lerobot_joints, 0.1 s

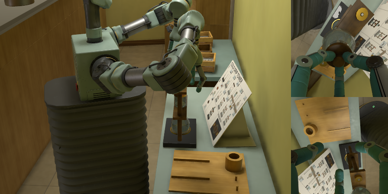R joints 126 64 -92 124 -109 133 76, 334 -308 369, 0 0 -100, -48 88 0, 66, tips 0 -41 146, 35 20 147, -36 20 147. L joints 107 4 -70 96 -123 138 91, 386 -48 383, 0 0 -100, 69 72 0, 16, tips 0 15 145, 15 -9 145, -14 -8 145. Torso joints 326. Base. Camera -118 -1537 933, 20 88 -42, 97 -24 -4
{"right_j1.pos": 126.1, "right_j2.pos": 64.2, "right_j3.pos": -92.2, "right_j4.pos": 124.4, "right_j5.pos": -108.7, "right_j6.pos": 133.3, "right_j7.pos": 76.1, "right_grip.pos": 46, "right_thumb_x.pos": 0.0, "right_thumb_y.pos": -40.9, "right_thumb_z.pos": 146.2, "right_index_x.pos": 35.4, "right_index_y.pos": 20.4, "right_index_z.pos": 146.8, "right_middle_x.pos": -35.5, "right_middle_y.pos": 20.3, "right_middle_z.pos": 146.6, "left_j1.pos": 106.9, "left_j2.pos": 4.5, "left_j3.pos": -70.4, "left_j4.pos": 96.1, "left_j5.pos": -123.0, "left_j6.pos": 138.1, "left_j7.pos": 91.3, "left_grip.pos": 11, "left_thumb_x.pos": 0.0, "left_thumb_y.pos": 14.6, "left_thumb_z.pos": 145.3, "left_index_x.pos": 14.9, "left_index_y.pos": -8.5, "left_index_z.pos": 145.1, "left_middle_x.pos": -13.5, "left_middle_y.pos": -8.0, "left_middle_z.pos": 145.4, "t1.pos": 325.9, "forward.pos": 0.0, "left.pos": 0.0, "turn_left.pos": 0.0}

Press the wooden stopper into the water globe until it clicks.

{"right_j1.pos": 126.0, "right_j2.pos": 64.1, "right_j3.pos": -92.3, "right_j4.pos": 124.3, "right_j5.pos": -108.7, "right_j6.pos": 133.3, "right_j7.pos": 76.0, "right_grip.pos": 46, "right_thumb_x.pos": 0.0, "right_thumb_y.pos": -41.1, "right_thumb_z.pos": 146.3, "right_index_x.pos": 36.1, "right_index_y.pos": 21.1, "right_index_z.pos": 146.8, "right_middle_x.pos": -35.8, "right_middle_y.pos": 20.4, "right_middle_z.pos": 146.6, "left_j1.pos": 106.6, "left_j2.pos": 4.5, "left_j3.pos": -70.6, "left_j4.pos": 96.1, "left_j5.pos": -123.1, "left_j6.pos": 137.9, "left_j7.pos": 91.3, "left_grip.pos": 12, "left_thumb_x.pos": 0.0, "left_thumb_y.pos": 16.1, "left_thumb_z.pos": 145.4, "left_index_x.pos": 16.6, "left_index_y.pos": -9.2, "left_index_z.pos": 145.3, "left_middle_x.pos": -15.1, "left_middle_y.pos": -8.7, "left_middle_z.pos": 145.4, "t1.pos": 325.9, "forward.pos": -0.1, "left.pos": -0.1, "turn_left.pos": 0.0}
